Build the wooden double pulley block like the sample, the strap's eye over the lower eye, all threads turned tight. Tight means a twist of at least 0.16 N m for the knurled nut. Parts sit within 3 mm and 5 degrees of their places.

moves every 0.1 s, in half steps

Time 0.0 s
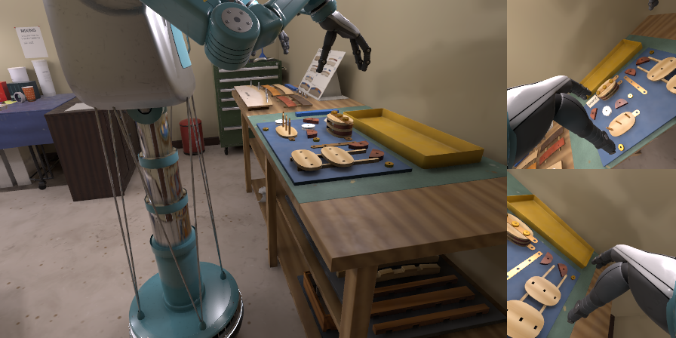C525 R557525467500600500599500514096t515488623i521606624m504606625e489503410 L513518542500600500401500486096t515512623i521394624m504394625e455491602

hold
R500506500e498510504 L500506500e499514496
R500518500e496530511 L500518500e495542488
R500536500e493550516 L500536500e494566484
R500548500e492560518 L500548500e493578482
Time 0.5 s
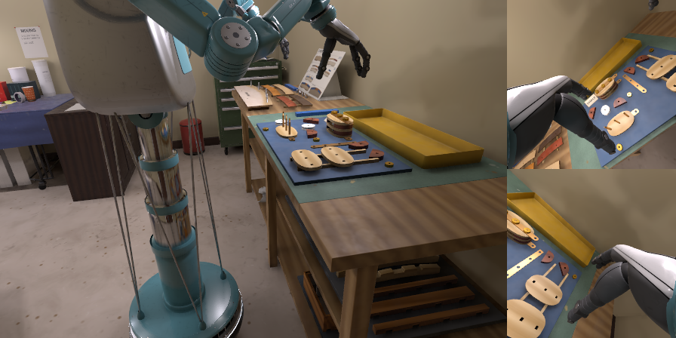C525 R557529467500600500599500514096t515488623i521606624m504606625e488509412 L513523543500600500401500486096t515512623i521394624m504394625e454499600

R500554500e492562515 L500554500e493578482
R500550500e493558514 L500550500e494572484
R500542500e496554511 L500544500e498564486
R500538500e499552511 L500540500e498564486
R500536500e499552514 L500534500e501564483
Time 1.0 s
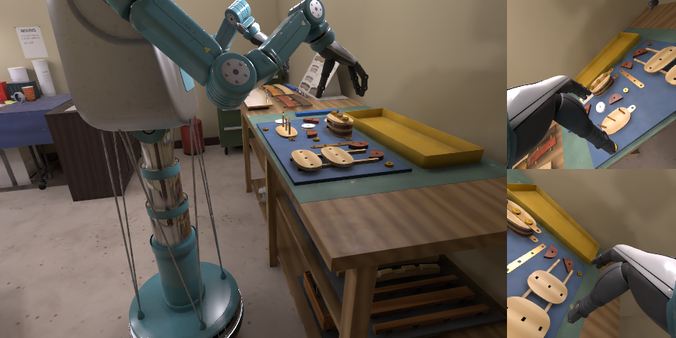C525 R557543467500600500599500514096t515488623i521606624m504606625e486524416 L513536542500600500401500486096t515512623i521394624m504394625e453518596

R500524500e500544516 L500524500e504558480
Re500524513 L500508500e504536483
hold
hold
hold
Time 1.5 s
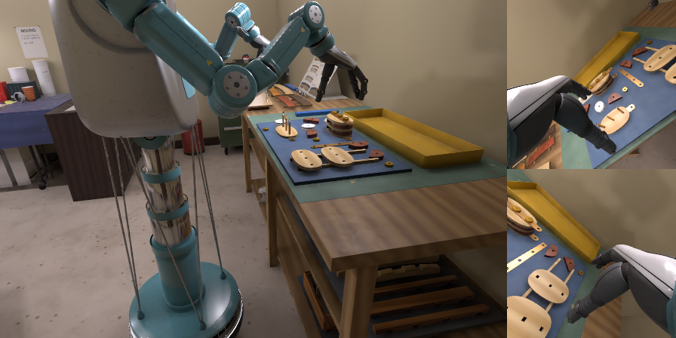C525 R557545467500600500599500514096t515488623i521606624m504606625e486530418 L513538542500600500401500486096t515512623i521394624m504394625e454526592

hold
L500502500 B501501501
B506507505
B514517511
B522527518
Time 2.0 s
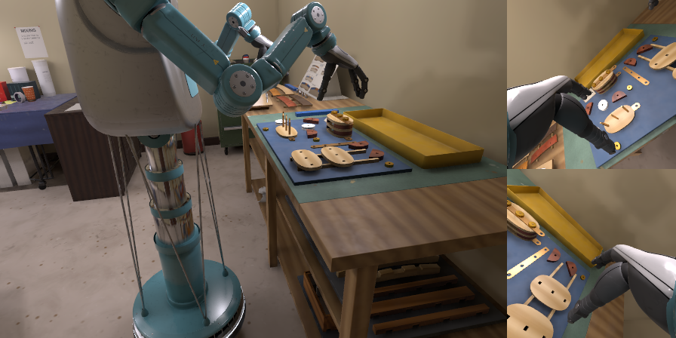C525 R560545475500600500599500517096t515488623i521606624m504606625e489530423 L514538549500600501401500483096t515512623i521394624m504394625e454526597

B529536524
B534542528
B537546530
B539547531
B538547531
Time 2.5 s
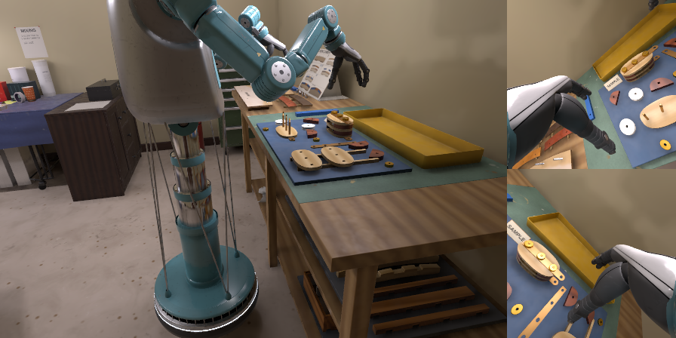C525 R577545519500600500596500528096t515488623i521606624m504606625e511530458 L522538589500600500404500472096t515512623i521394624m504394625e457526627

B536544530
B532540527
B527533522
B520525516
B513515510
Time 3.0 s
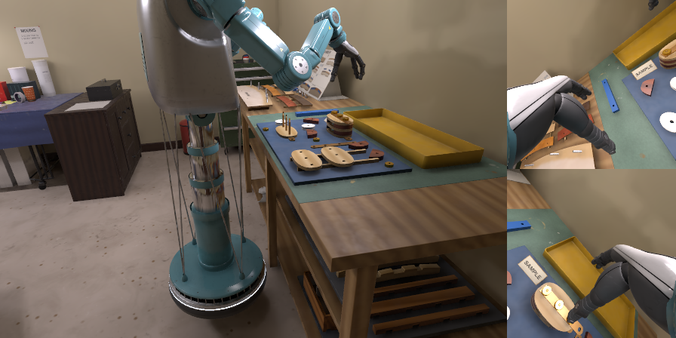C525 R585545555500600499593500536096t515488623i521606624m504606625e526530490 L525538619500600500407500464096t515512623i521394624m504394625e456526653

B505506504
hold
hold
hold
hold
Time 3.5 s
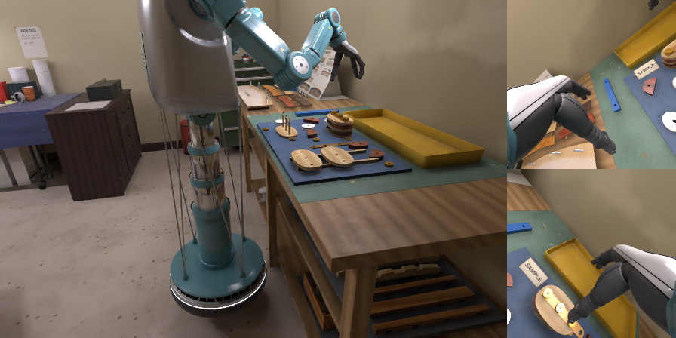C525 R585545555500600500593500536096t515488623i521606624m504606625e527530492 L525538619500600500407500464096t515512623i521394624m504394625e456526655

hold
hold
hold
R500514479500498500500t500505501i500495501m500494500 L515518484500514500500t500495501i500505501m500506500
R501532452500496500500t500511501i500489501m500489500 L534540469500532500500t500489501i500511501m500511500
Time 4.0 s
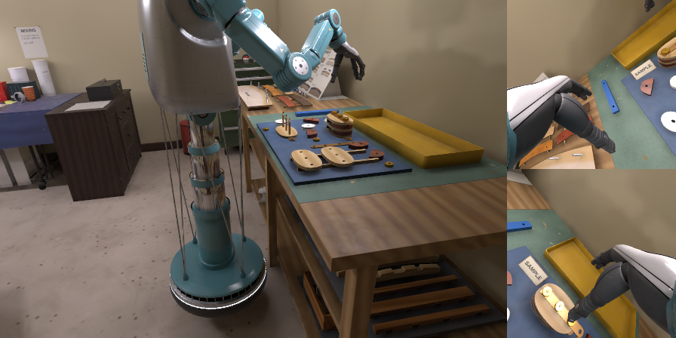C525 R585547552500600500593500537096t515491624i521602625m504603625e527531491 L527541617500600500404500471096t515509624i521398625m504397625e456526655

R502552425500492500500t500507502i500495501m500496500 L551562449500548500500t500493502i500505501m500504500
R502564407500490500500t500519503i500489502m500493501 L563576435500560500500t500481503i500511502m500507501
R501570397500490500500t500503500i500497500m500497500 L569584427499566498500t500497500i500503500m500504500
R501572394500490500500t500508501i500494501m500496500 L572586428499568498500t500492501i500506501
R501572394501490502500t501519499i499487500m500493499 L572586428499570498500t501481499i500513500m500507499
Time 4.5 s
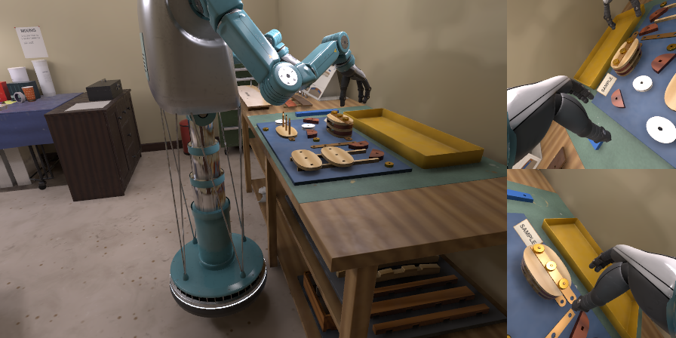C525 R586565527500600500589500545073t515505626i521591627m504595626e516535468 L545562600499600501404499527073t515495626i521409627m504406625e462529648

R501572397501490502500t500496499i500502499m500499500 L571586429499568498500t500504499i500498499m500500499
R502574407500490500500t500501500i500499500m500497500 L563586435499560498500t500499499i500501499m500503500
R502576422500492500500t500486498i501509499m500503500 L552584447499550498500t499514498i500491498m500497500
R500568450500496500500 L535574464499534498500i500495499
R499554474i500504499 L518560482499518498500
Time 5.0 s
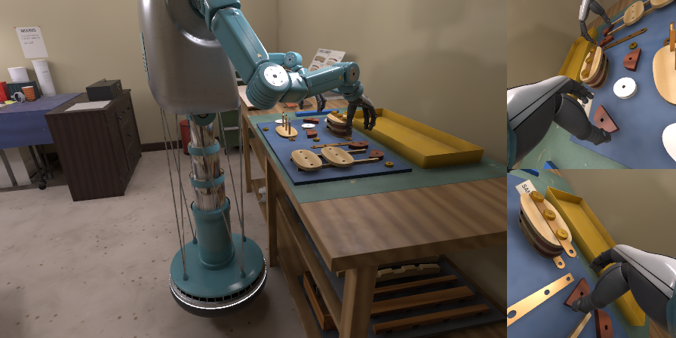C525 R586583507500600500586500551077t515501625i521593626m504594625e507534453 L558583587499600500424499566077t515499625i521406625m504406625e477528635

R499530493t500497499 L508534493
R500510500 L502512499
hold
R500500500
L500502500
L499518498
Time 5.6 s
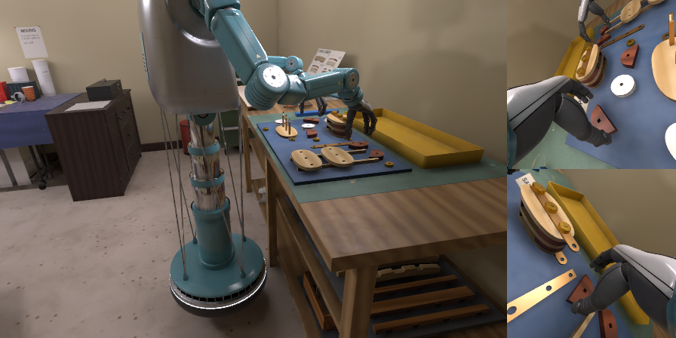C525 R586586507500600500586500551079t515500624i521594626m504594625e506534454 L559586586500600500425500566079t515500624i521406625m504406625e477528632

L497532497
L499538498
L502536499
L499524498
hold
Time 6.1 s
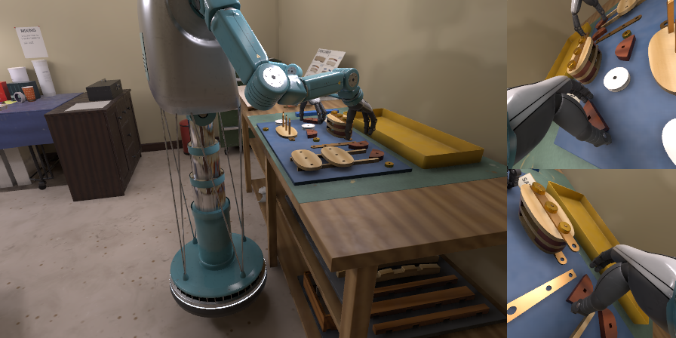C525 R586586507500600500586500551079t515500624i521594626m504594625e506534454 L559594586500600500425500566079t515500624i521406625m504406625e477530629

hold
hold
Lt500494500i500507500m500506500
Lt500489500i500512500m500512500
Lt500488500i500513500m500512500
Lt500494500i500511500
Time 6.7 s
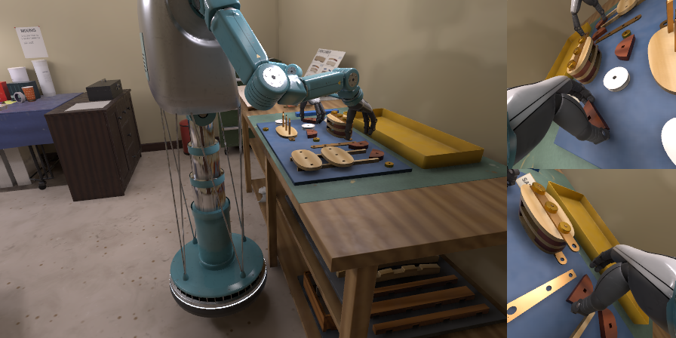C525 R586586507500600500586500551079t515500624i521594626m504594625e506534454 L558594586500600500425500566064t515494624i521416625m504413625e477530629

Lt500497500i500499500m501500500
Lt500493500i500499500m500501500
Lt500489500i500499500m500503500
Lt500491500i500503500
L500486500t500490500i500506500m500508499
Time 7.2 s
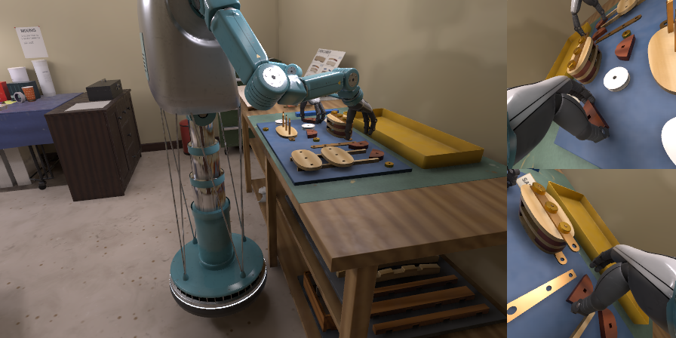C525 R586586507500600500586500551079t515500624i521594626m504594625e506534454 L558594586500600500425500566061t515491625i521420625m504411626e477530629

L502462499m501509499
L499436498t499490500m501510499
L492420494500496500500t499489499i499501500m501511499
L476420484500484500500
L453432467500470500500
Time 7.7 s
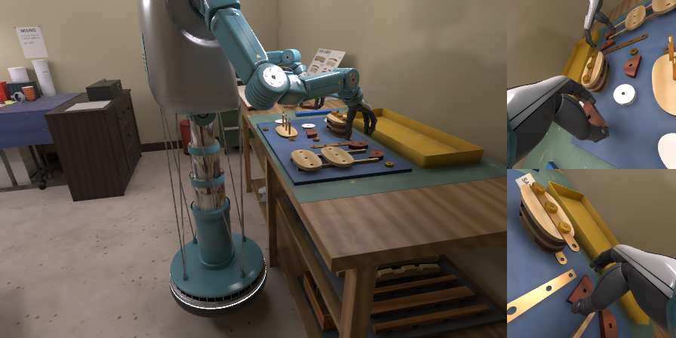C525 R586586507500600500586500551079t515500624i521594626m504594625e506534454 L555576583500600500420500560059t515491624i521423625m504412626e476528635

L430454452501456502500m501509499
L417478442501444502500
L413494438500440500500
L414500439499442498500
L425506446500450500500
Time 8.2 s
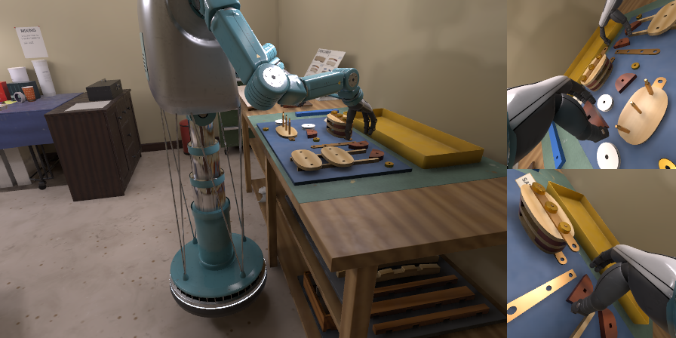C525 R586586507500600500586500551079t515500624i521594626m504594625e506534454 L533572568501600500401501515059t515491624i521423625m504411626e463540627

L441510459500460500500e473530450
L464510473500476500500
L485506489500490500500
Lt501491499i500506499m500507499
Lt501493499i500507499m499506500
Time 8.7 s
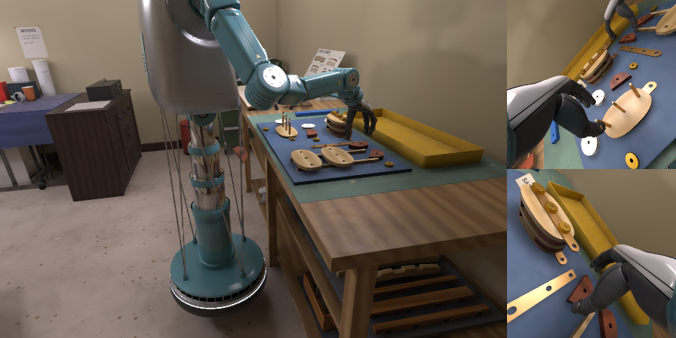C525 R586586507500600500586500551079t515500624i521594626m504594625e506534454 L527573564501600500400501499039t515479623i521426625m505422624e459545620

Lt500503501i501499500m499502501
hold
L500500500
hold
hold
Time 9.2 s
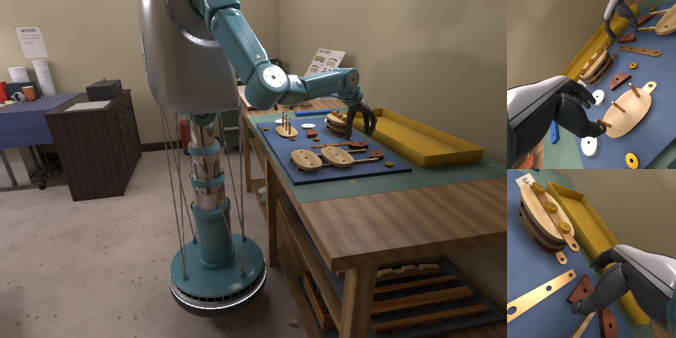C525 R586586507500600500586500551079t515500624i521594626m504594625e506534454 L527573564501600500400501499044t515482625i521424625m504423625e459545620

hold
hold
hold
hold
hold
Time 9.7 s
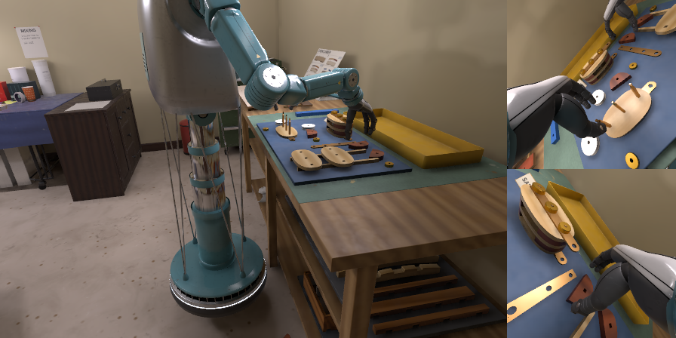C525 R586586507500600500586500551079t515500624i521594626m504594625e506534454 L527573564501600500400501500044t515483625i521424625m504423625e459545620

hold
hold
hold
hold
L500476500500512500500t500504500i500496500m500497500
L499452496500528500500t500510500i500491500m500491500
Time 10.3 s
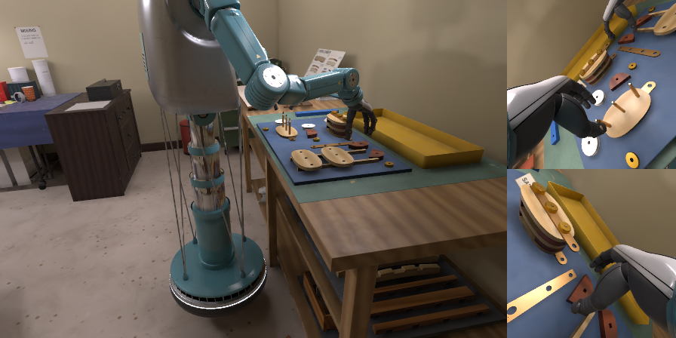C525 R586586506500600500586500551079t515500624i521594626m504594625e506534454 L527572563501600500400501503046t515483625i521423625m504423625e460544621

L495444488500552500500t500514500i500486500m500486500
L492450481500574500500t500515500i500486500m500486500
L489460475500584500500
L489472472498584501500
L487482469498584501500
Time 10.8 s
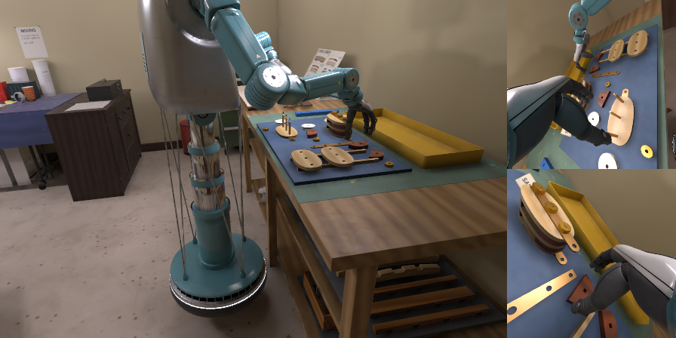C525 R586586507500600500586500551079t515500624i521594626m504594625e506534454 L524560558501600500421500562080t515501625i522406625m504406625e468536631

L487484469498584501500
L487486469500586500500
L487486469500586500500
L487486469500584503500
L487486469498582501500
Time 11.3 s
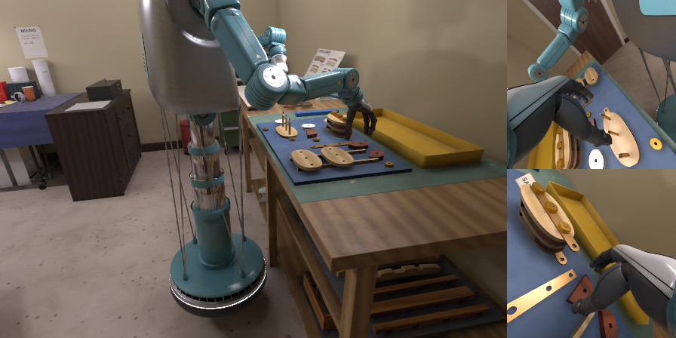C525 R586586507500600500586500551079t515500624i521594626m504594625e506534454 L521556550500600500488500599080t515501625i522406625m504406625e481525631

L488488474500570500500
L492490478500554500500
L495494488500532500500
hold
hold
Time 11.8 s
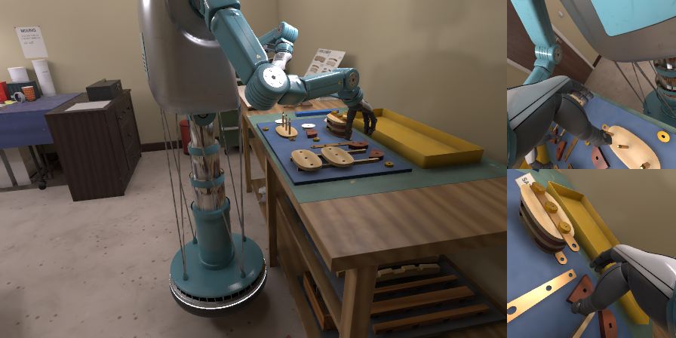C525 R586586506500600500586500551079t515500624i521594626m504594625e506534454 L519554546500600500529500596080t515501625i522406625m504406625e488520624

hold
R500478503500504500500 L497500527500490500500
R498456507500508500500 L493502559500478500500
R498438513500510500500 L487504595500466500500
R496430514500512500500 L482504618498458501500
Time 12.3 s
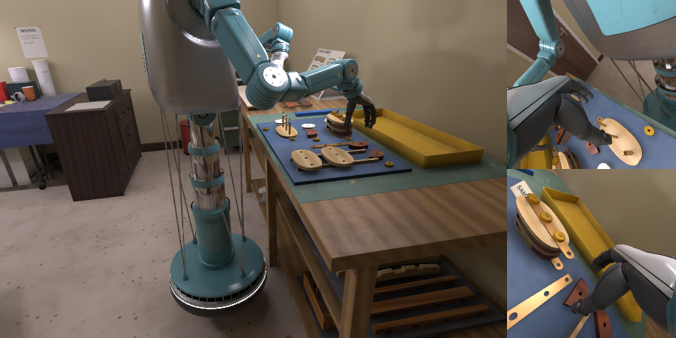C525 R586578508500600500588500547079t515500624i521594626m504594625e507534453 L517554557501600500515500599080t515501625i522406625m504406625e482522635

R498424513500514500500 L483504628498454501500
R496424514500514500500 L481506629501454502500
R496424514500514500500 L479506629501454502500
R498428513498512501500 L477506630500454500500
R498438510498510501500 L474508630500454500500
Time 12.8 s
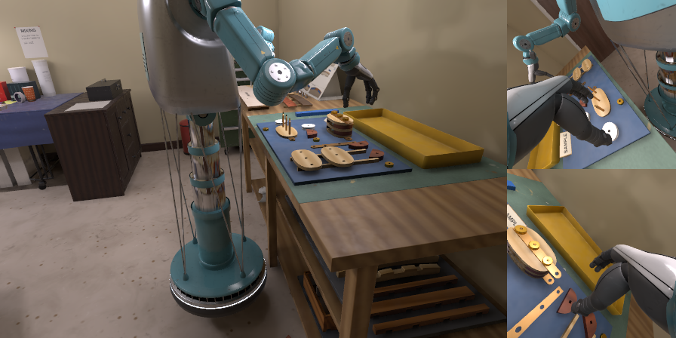C525 R585558511500600500593500536079t515500624i521594626m504594625e512531455 L512555591500600499472501596080t515501625i522406625m504406625e454520661

R498452510500508500500 L469512627501456502500
R500474506 L462516625501458502500
R500492500500502500500 L455518623500460500500
L448522621500462500500
L441524616501464502500
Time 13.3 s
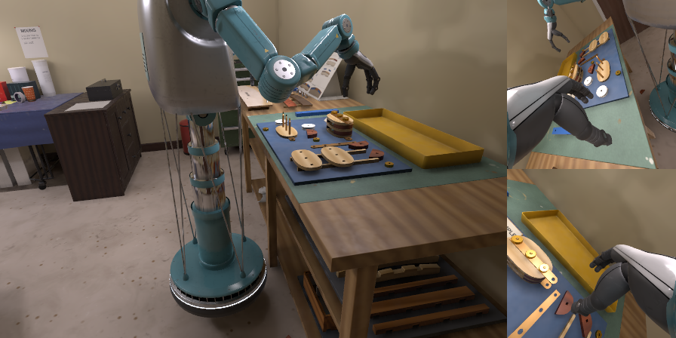C525 R585551512500600500595500532079t515500624i521594626m504594625e514530456 L501560624500600499438501578080t515501625i522406625m504406625e423504674

L436528613503468500500
L431530607503470500500
L425532603500472500500
L423534600500474500500
L421536599500474500500
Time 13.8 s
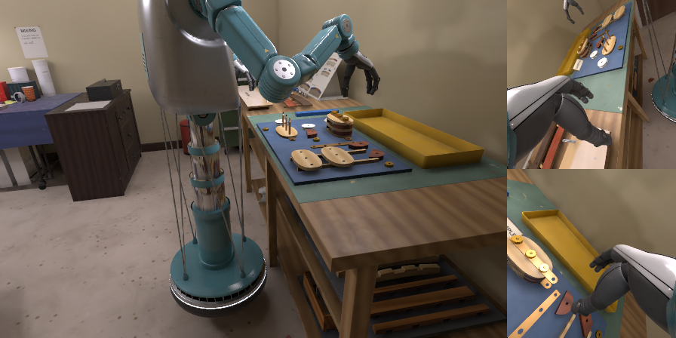C525 R585551512500600500595500532079t515500624i521594626m504594625e514530456 L482568653500600499419500558080t515501625i522406625m504406625e407477675

L426534592501474502500
L440526575503480500500
L458516549502488499500
L478508524500494500500
L492504507
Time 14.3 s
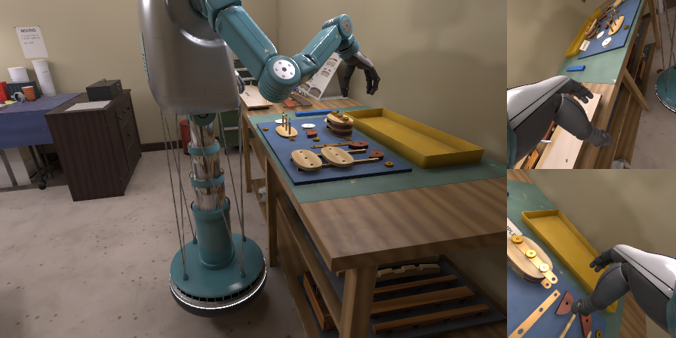C525 R584551512500600500595500532079t515500624i521594626m504594625e514530456 L468574669500600500411500545080t515501625i522406625m504406625e403471674

hold
hold
hold
hold
R486504520511498504500t500507500i500496500m500495500 L522484492496494501500t501496500i500506500m500505500
R467510541523498509500 L547468484491486502500
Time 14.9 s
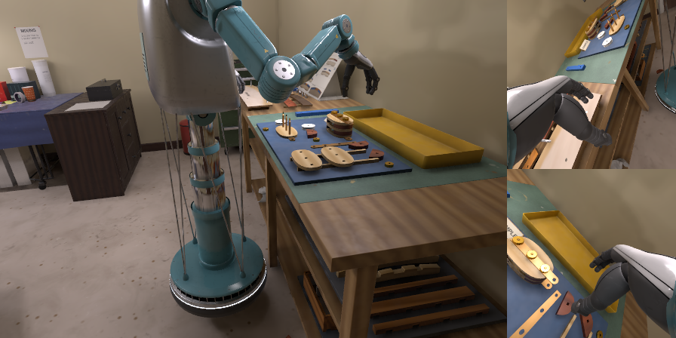C525 R583552514499600503595500532077t515501624i521593625m504593625e514531456 L469573669500600499410500543079t515501625i521407625m504407625e403471674

R449516560537498513500i500496500m500495500 L567452477487478506500i500506500m500505500
R436522576548496517500i500499500m500499500 L583442471482474507500t500496500m500503500
R431524583552496518500t500507500i500496500m500498500 L595444463480472507500
R434522580550498518500t499500500i500498500 L601452458478470505500t500495500i500504500m500502499
R445518565539498514500t500499500i500498500 L604468456477466504500t500499500i499500500m500501500e514612501
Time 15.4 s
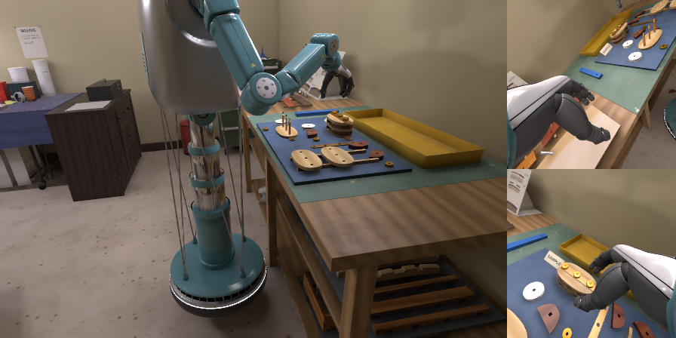C525 R567557535484589542594500535063t515509624i521588625m504588625e501541461 L491560660495598483402499522066t515494625i521414625m504413625e408477676

R462514545528498511500 L607480456476464502500t500497500i500502500m500502500
R480508523515498505500 L612492449476464500500t500501500i500498500m500499500
L612500446476464500500
L611504445475466498500t500501500
L608506445473466497500
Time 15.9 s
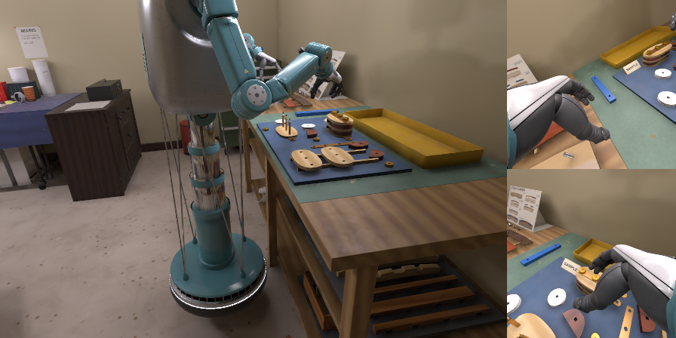C525 R561558541480582553593500536066t515507624i521587625m504588625e495544463 L520557646503592461400500490066t515494625i521413625m504412625e423510671

L604506446475466495500
L598506448476468494500
L579504456481474493500
L555504469488482495500
L527504485495490497500
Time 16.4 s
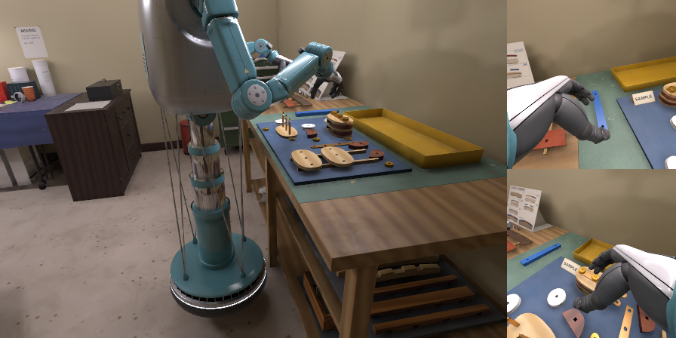C525 R561558541480582553593500536066t515507624i521587625m504588625e496544463 L544558633519583447406500466066t515494625i521413625m504412625e440525661

L507502496
hold
hold
hold
B500504499
B501511497
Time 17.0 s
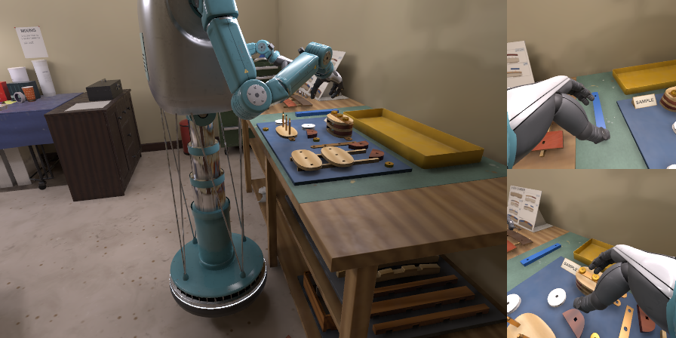C525 R561558541480582553593500536066t515507624i521587625m504588625e495544464 L545558633520582447406500465066t515494625i521413625m504412625e440525661

B502519496
R500500506500500500500 B503527494
B504534492
B504541491
B505547490
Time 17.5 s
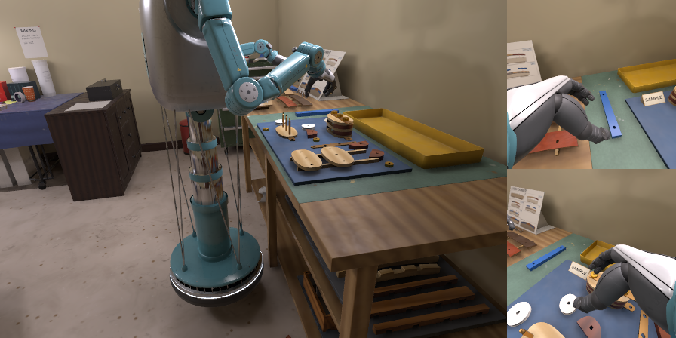C525 R557558554481582554594500533066t515507624i521587625m504588625e489544478 L543558646519582446406500467066t515494625i521413625m504412625e439525677

B506552488
B506557487
B506561486
B507564485
B508566485
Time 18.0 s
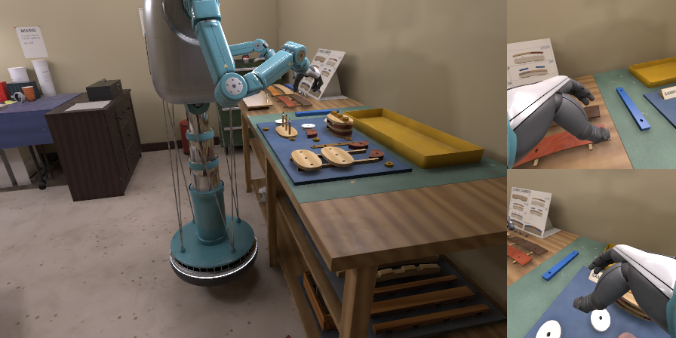C525 R549558580484582555596500528066t515507624i521587625m504588625e477544508 L540558672516582445404500472066t515494625i521413625m504412625e438525709

B508568485
B507569484
B507568484
B507567485
B507565486
